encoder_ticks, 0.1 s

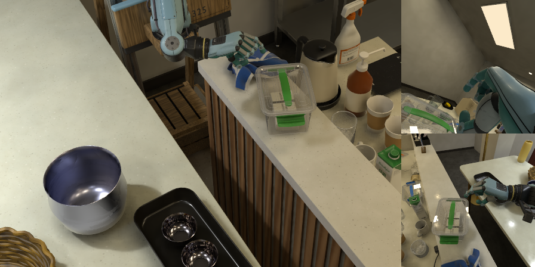R joints 20 17 -1 108 95 79 -128, 786 -36 243, 44 63 -64, 31 56 77, 27, tips 15 16 107, 21 72 125, 6 43 75, -10 40 66, -21 39 60. Torso joints 696. Camera 2006 -750 1425, -63 27 -73, 46 89 -7
2275,2243,2033,3275,3128,2952,591,27,15,16,107,21,72,125,6,43,75,-10,40,66,-21,39,60,696

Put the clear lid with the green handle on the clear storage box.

done
